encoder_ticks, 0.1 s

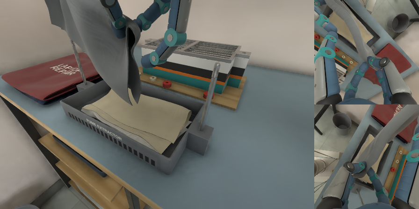R joints 69 16 -50 119 57 -90 136, 342 89 213, 23 54 -81, 84 -53 -11, 0, tips 0 -8 123, 98 0 106, 0 5 120, -46 0 123. L joints 96 65 -67 106 -70 98 -139, 423 225 296, -1 0 -100, -92 39 1, 0, tips 0 9 124, 75 0 122, 0 -3 117, -36 0 123. Torso joints 430. Base. Head 12 36. Camera 163 17 239, 80 16 -58, 20 -98 0
2836,2228,1474,3404,2699,1023,3591,0,0,-8,123,98,0,106,0,5,120,-46,0,123,3141,2788,1281,3260,1246,3169,471,0,0,9,124,75,0,122,0,-3,117,-36,0,123,430,0,0,2048,2179,2452

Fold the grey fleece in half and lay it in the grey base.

2875,2214,1480,3360,2768,963,3595,0,0,0,119,98,0,106,0,-2,116,-46,0,123,3114,2793,1281,3284,1229,3149,443,0,0,1,120,76,0,122,0,7,110,-36,0,124,430,0,0,2048,2179,2452
